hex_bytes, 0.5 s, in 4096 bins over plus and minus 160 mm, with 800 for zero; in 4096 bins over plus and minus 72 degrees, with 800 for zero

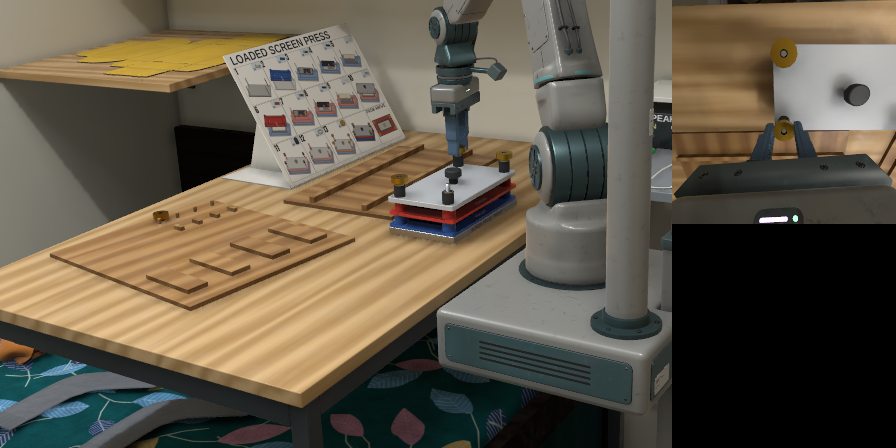R 191 515 1886, 0 100 -1, -52 0 -86, 27. Base. Camera 1461, -2 33 94, 100 7 0

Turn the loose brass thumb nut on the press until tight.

8018038027FC80AA8EFD7800800800
